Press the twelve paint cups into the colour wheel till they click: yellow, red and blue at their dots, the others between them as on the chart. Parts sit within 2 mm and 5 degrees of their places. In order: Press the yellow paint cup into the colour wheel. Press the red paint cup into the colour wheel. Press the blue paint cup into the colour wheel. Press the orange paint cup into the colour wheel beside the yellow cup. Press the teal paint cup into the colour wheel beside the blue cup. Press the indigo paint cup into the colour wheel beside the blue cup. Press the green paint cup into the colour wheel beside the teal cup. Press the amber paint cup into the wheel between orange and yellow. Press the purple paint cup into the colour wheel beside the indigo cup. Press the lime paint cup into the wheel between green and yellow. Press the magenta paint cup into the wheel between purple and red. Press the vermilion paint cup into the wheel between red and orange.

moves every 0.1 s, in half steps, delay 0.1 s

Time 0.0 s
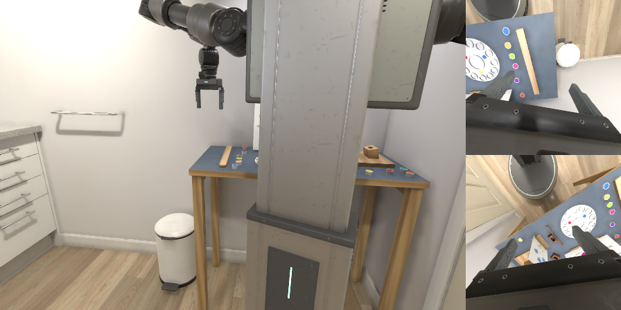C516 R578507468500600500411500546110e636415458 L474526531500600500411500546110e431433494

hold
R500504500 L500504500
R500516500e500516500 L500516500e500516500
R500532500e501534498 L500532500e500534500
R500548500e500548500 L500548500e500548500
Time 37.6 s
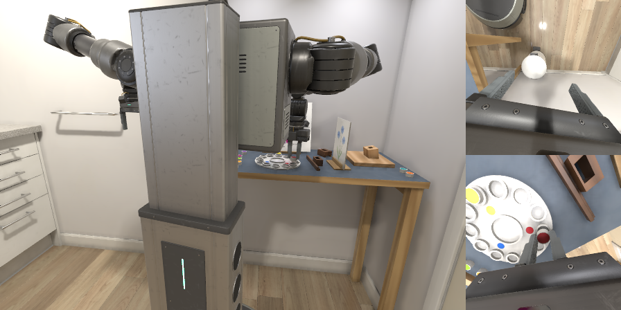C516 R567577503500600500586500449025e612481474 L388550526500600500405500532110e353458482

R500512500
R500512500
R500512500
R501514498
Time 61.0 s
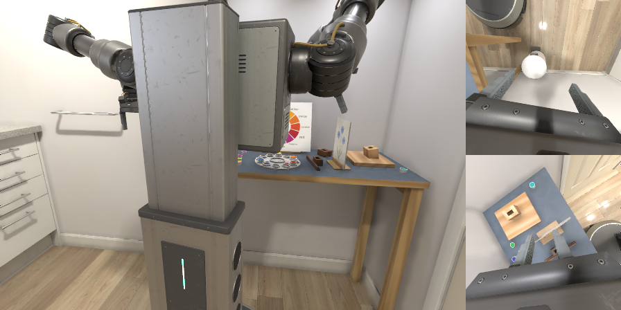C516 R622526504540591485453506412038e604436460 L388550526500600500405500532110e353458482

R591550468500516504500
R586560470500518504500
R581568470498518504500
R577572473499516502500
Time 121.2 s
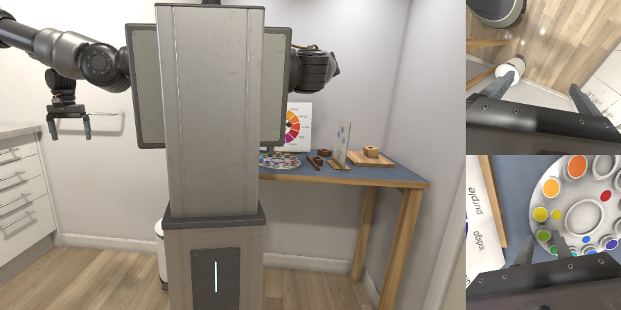C516 R545578537500600500513500401038e592480511 L347550476500600500400500491110e332458421

R440464495
R418472491
R404492491
R400506491
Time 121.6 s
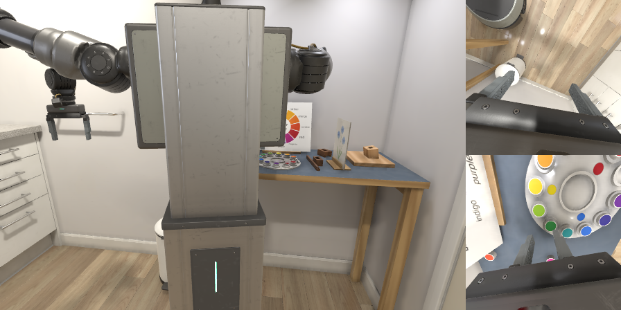C516 R530573535500600500513500401038e581477515 L347550475500600500400500491110e332458421

R407514490
R418516491
R435520493e438512514
R451520496
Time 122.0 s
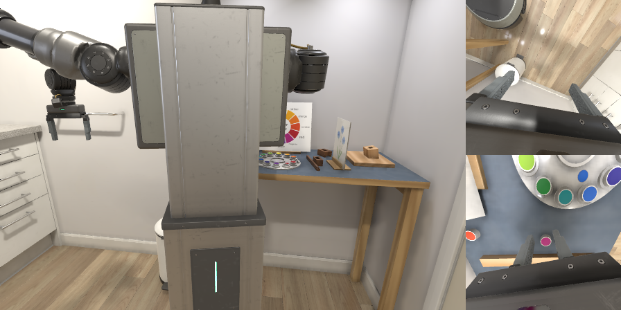C516 R512576533500600500513500401038e565480519 L347550475500600500400500491110e332458421

R472526498
R487532498
R498528499
R500520500
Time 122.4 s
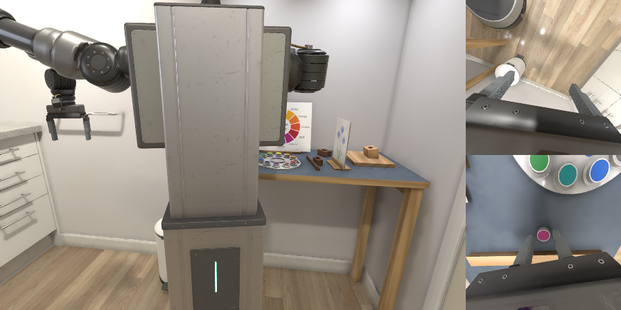C516 R508582533500600500513500401038e561485520 L347550476500600500400500491110e332458421

R500510500
hold
hold
hold
hold
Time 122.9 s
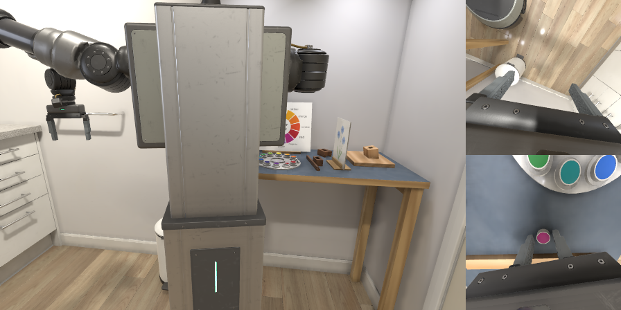C516 R508583533500600500513500401038e561486520 L347550475500600500400500491110e332458421

hold
hold
R500500500500500500476
hold
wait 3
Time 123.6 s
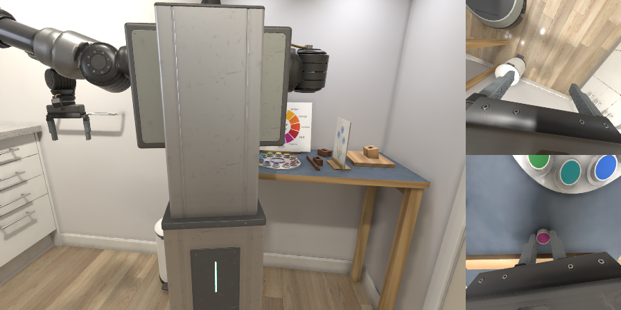C516 R508583533500600500513500401025e561486520 L347550475500600500400500491110e332458421

hold
R501496498
R501486498
R510476494
R521466484
R538460467
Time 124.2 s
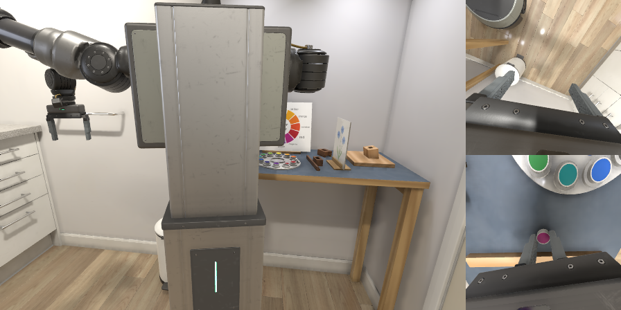C516 R510580532500600500513500401025e564483519 L347550476500600500400500491110e332458421

R557456452
R573458442
R581466439e587468471
R586478437e587476467
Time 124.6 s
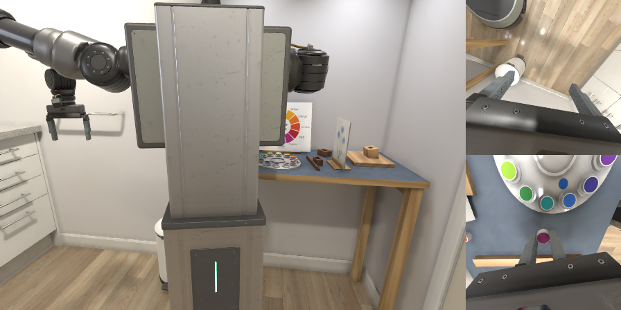C516 R522571522500600501513501401025e579476515 L347550475500600500400500491110e332458421

R589490436e592488462
R590500437e589502459
R590508439e586508455
R582512442
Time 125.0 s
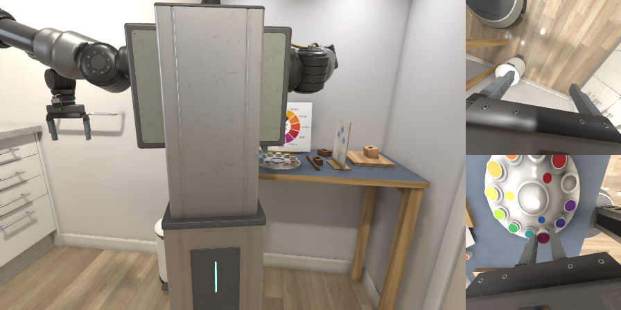C516 R540570510500600500513500401025e598476507 L347550475500600500400500491110e332458421

R573514446
R559516455
R545520466
R531520477
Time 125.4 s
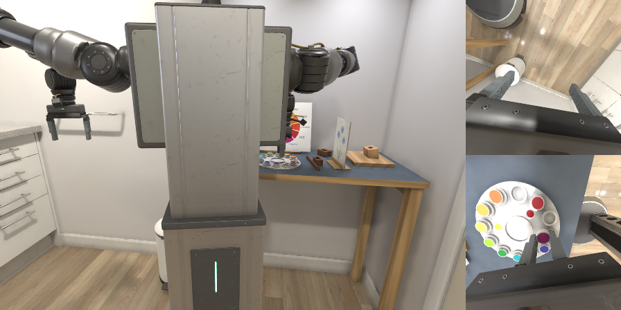C516 R554573500500600500513500401025e610479499 L347550475500600500400500491110e332458421

R517518488
R506512496
hold
R500500500
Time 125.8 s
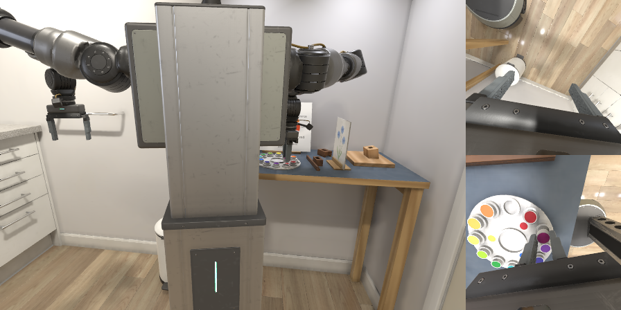C516 R558576498500600500513500401025e612482497 L347550475500600500400500491110e332458421

hold
hold
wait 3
R500508500
R501516498
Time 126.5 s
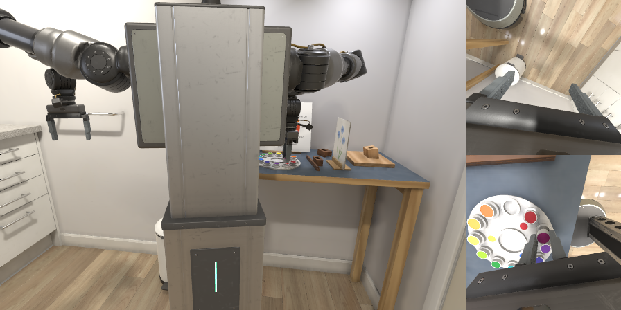C516 R558576498500600500513500401025e612482497 L347550475500600500400500491110e332458421

R501516498
R502514501
R500510500
R500512500
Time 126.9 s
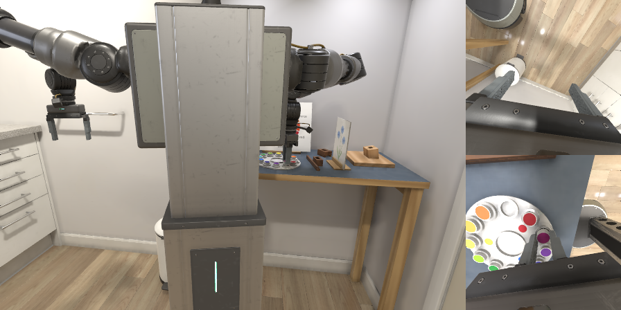C516 R558580498500600500513500401025e612484498 L347550475500600500400500491110e332458421

R500514500
R500518500
R500518500
R500524500
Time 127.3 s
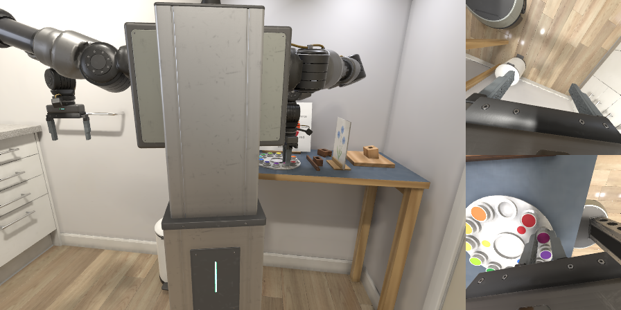C516 R558581498500600500513500401025e612486498 L347550475500600500400500491110e332458421

hold
hold
R502510501
R503502499
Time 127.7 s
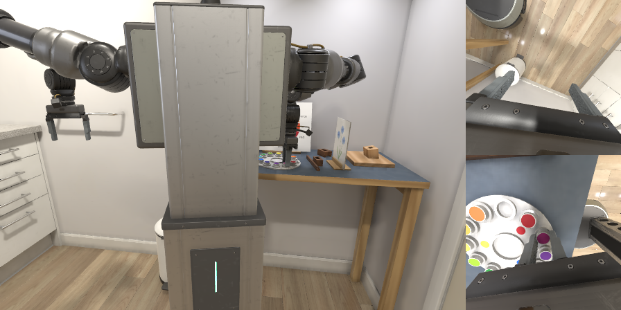C516 R558582498500600500513500401025e612487498 L347550475500600500400500491110e332458421

R503500499
hold
hold
R502500501500500500513
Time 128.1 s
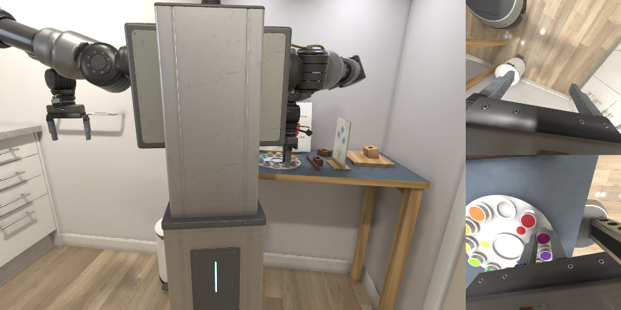C516 R558582498500600500513500401025e612487498 L347550475500600500400500491110e332458421

hold
hold
hold
R498498499
R498488499e497486501
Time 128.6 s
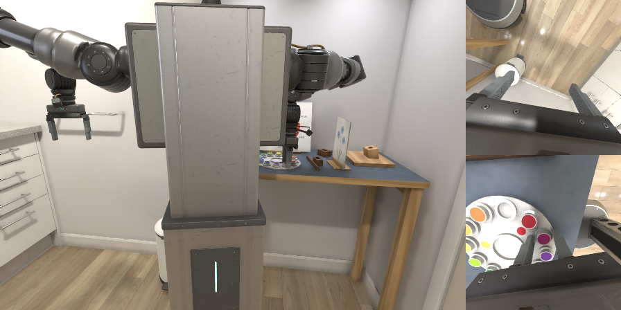C516 R558582498500600500513500401038e612487498 L347550475500600500400500491110e332458421

R498478504e497476501
R491468518
R480462537
R464464560
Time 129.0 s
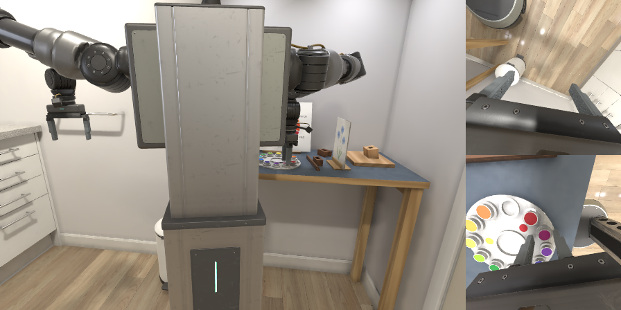C516 R557577500500600500513500401038e611481499 L347550475500600500400500491110e332458421

R452466581
R442474592501496494500
R440484596502490487500e401474558
R439492595502484483500e380466560
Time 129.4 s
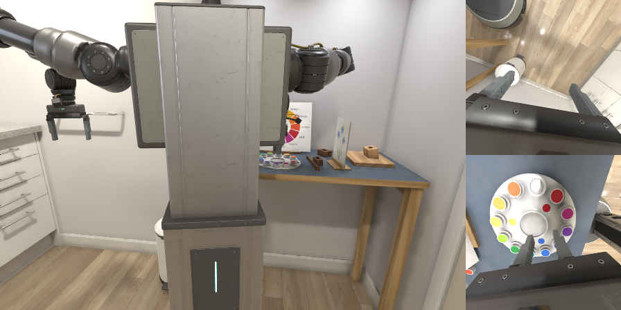C516 R546571516503600500515500401038e595476508 L347550475500600500400500491110e332458421

R439500595503480479500e363464554
R439504595508478475500
R442508596510476474500
R444512597511476472500
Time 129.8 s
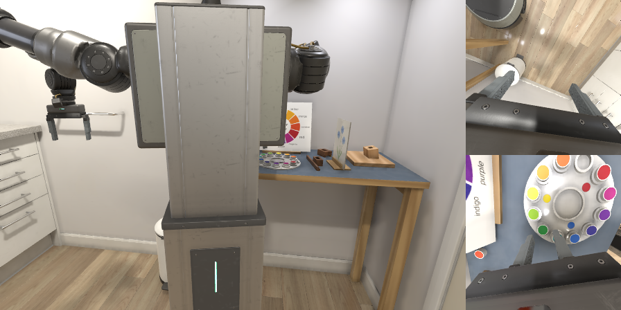C516 R533571536518598505529499404038e567472517 L347550475500600500400500491110e332458421

R447512601511476472500
R451512601513476473500
R454514604514476476500e370530497
R465514599512478479500e388540492
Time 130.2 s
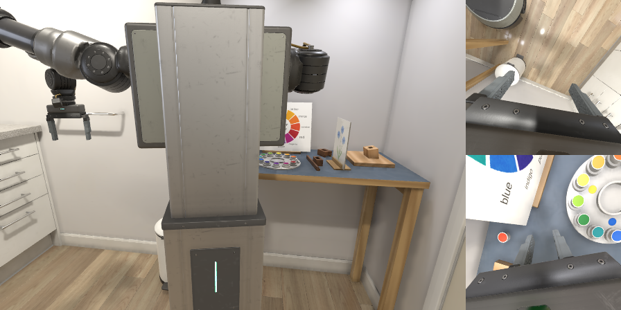C516 R522573556534593516545499411038e539477519 L347550476500600500400500491110e332458421

R477514593511482483500e408548489
R492516576509486486500e437552492
R501522558509490491500
R507526537507494495500
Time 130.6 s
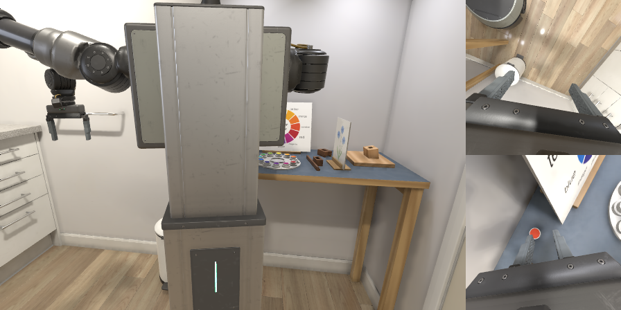C516 R517576574541587526555499416038e523487516 L347550476500600500400500491110e332457421

R509530518504496495500
R508526506
R506522501
hold
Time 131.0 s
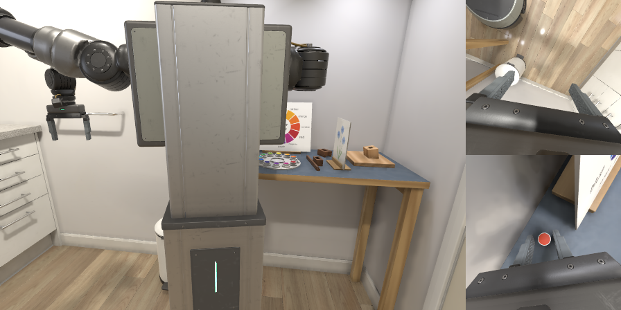C516 R518581577543585529557500418038e521493516 L347550475500600500400500491110e332457421

R500504500
R500500500
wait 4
R500500500500500500476
hold
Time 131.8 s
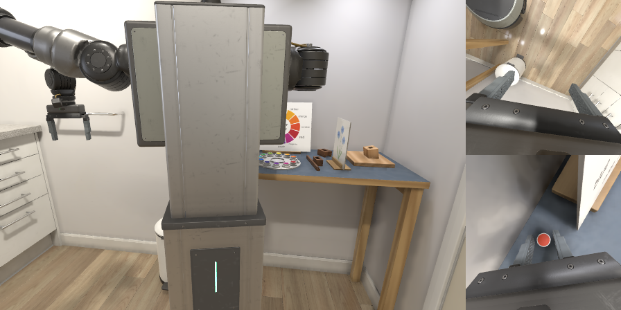C516 R518582577543585530557500418038e521493516 L347550475500600500400500491110e332457421

hold
hold
hold
hold
R501496498
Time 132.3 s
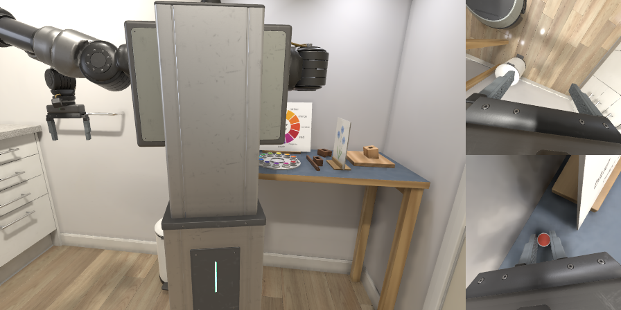C516 R518582577543585530557500418025e521493516 L347550475500600500400500491110e332457421

R499488497
R494480488
R488472470
R490468446
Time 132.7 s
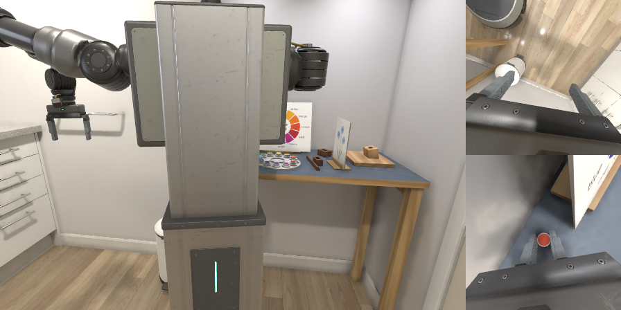C516 R517579575543585530557500418025e523489516 L347550476500600500400500491110e332457421

R501466425
R525468412
R551472409e571438505
R571478414e571440501
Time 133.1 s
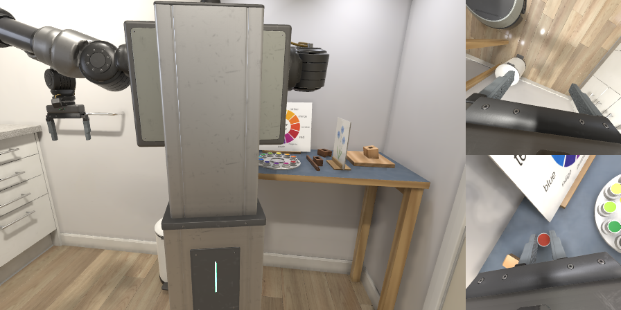C516 R521572558542585531557501418025e535477518 L347550475500600500400500491110e332458421

R582484418e579448498
R590486424e571450495
R594492426e571458492
R596494426e573470491
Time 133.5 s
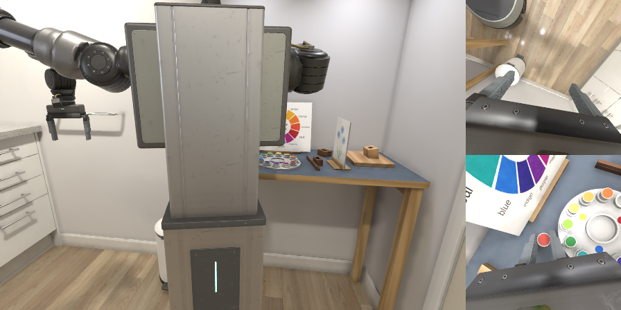C516 R539569543542585530557501418025e550466518 L347550475500600500400500491110e332458421

R595498428e578482491
R593500427
R592504425
R582508427
